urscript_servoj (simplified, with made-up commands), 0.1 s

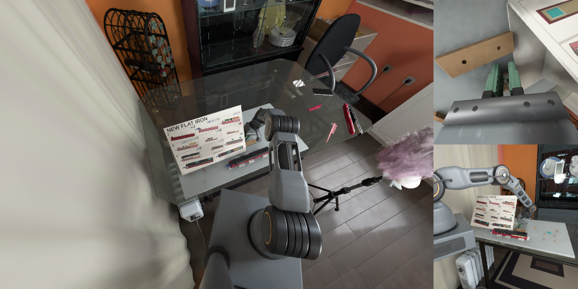R joints -5 77 58 27 62 -46, 583 119 32, -27 38 -88, -50 73 47, 13. Torso joints 565. Base. Head 12 58. Camera 7 181 828, 52 11 -85, 21 -98 0
servoj([-0.0822, 1.3524, 1.0078, 0.4732, 1.0897, -0.8094])
rq_move(219)
set_torso([0.565])
set_base([0.000, 0.000, 0.0000])
set_head([0.2080, 1.0127])

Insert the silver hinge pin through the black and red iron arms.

servoj([-0.0805, 1.3255, 1.0304, 0.4715, 1.0940, -0.8083])
rq_move(232)
